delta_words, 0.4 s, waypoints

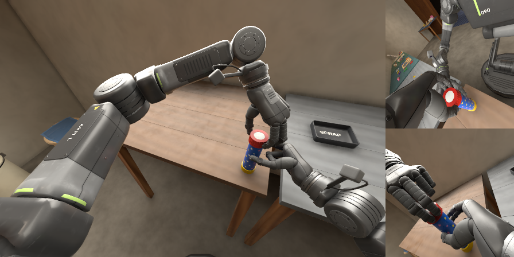R 163 382 272, -90 21 38, 39 -2 92, 33, tips 16 22 124, 24 70 125, 6 69 125, -10 43 56, -22 42 51. L 156 319 273, 0 100 0, -59 0 81, 39, tips 15 -20 124, 24 -73 125, 6 -73 125, -10 -42 56, -22 -42 51. Base. Head 23 36. Camera 482, -5 71 70, 100 7 0

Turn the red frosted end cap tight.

R down 2 tipaway 0 close 15t499520495i499490498m499491497r500500500l500500500 L down 1 cw 6 close 15t502481496i499510498m500509498r500500500l500500500 B500500500
